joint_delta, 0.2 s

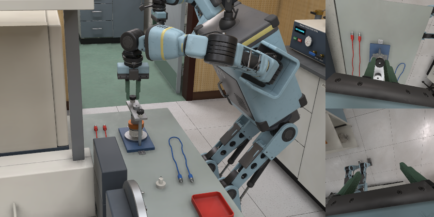R joints 60 115 -6 127 123 -96 31, 305 -421 215, 0 0 -100, 0 -100 0, 110. L joints 148 30 -113 80 -65 86 126, 584 198 151, 0 0 -100, -99 15 0, 24. Torso joints 359. Base. Camera 901 1500 716, -29 -86 -42, -95 30 4

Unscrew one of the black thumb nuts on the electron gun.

R500499498501499501500500 L523490460501528477760490 B500500500
